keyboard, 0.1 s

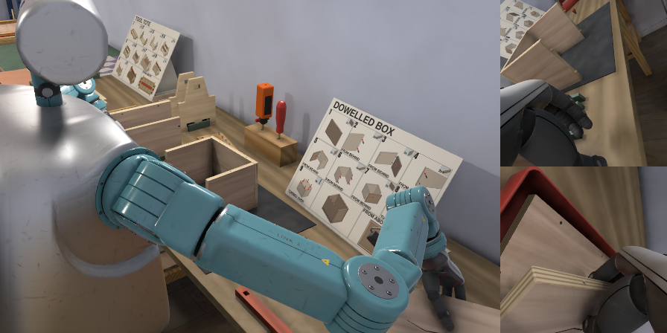R 356 669 642, -8 72 -69, 85 41 33, 0, tips -5 39 119, 21 45 122, 4 59 127. L -389 675 1288, -1 100 0, -92 0 40, 37, tips 14 -21 125, 21 -72 125, 4 -72 125. Base. Camera 739, 1 48 88, 100 -1 0

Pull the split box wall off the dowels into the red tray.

R> index 0 2 0 middle 0 1 0 L> x1
